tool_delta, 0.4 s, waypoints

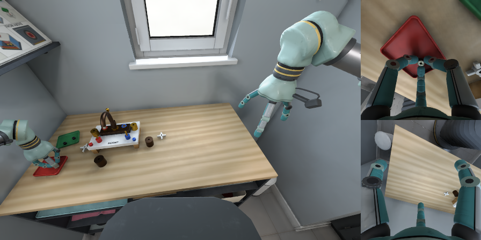R 277 305 334, 0 100 0, -100 0 -1, 142, tips 0 -82 147, 71 41 147, -71 41 147. L -625 607 321, 0 100 -6, 7 6 100, 16, tips 0 16 146, 13 -8 146, -15 -8 146. Base. Camera 627, 0 69 72, 100 0 0

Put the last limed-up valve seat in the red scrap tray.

R500500500 L478518457500498480506t500503500i503498500m498498500 B500500500
